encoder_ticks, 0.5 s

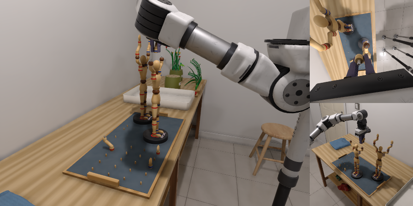R joints -10 114 75 80 68 107 8, 676 -299 425, 0 -1 -100, -100 -9 0, 18. Torso joints 673. Base. Camera 395 523 486, 30 -89 -34, -94 -33 1
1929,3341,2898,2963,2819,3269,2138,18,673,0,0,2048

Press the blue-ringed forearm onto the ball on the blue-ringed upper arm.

1958,3334,2899,2975,2816,3259,2147,0,673,0,0,2048
